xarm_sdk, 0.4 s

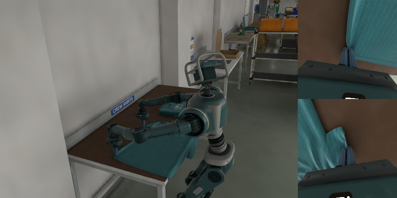R 612 -197 823, 0 1 -100, 99 -13 0, 4. L 597 251 821, 0 0 -100, -99 12 0, 3. Base. Camera -334 1490 1829, 43 -83 -37, -89 -44 -5
right.set_servo_cartesian([611.9, -196.5, 823.3, 180.0, -0.4, 82.5])
right.set_gripper_position(27)
left.set_servo_cartesian([596.8, 251.1, 820.7, 179.8, 0.1, -96.9])
left.set_gripper_position(25)
base.move(0.0, 0.0, 0.0)

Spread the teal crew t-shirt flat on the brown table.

right.set_servo_cartesian([615.4, -196.6, 840.1, 180.0, -0.3, 82.6])
right.set_gripper_position(39)
left.set_servo_cartesian([600.5, 250.3, 837.0, 179.7, 0.2, -96.9])
left.set_gripper_position(43)
base.move(-0.2, -0.2, 0.0)
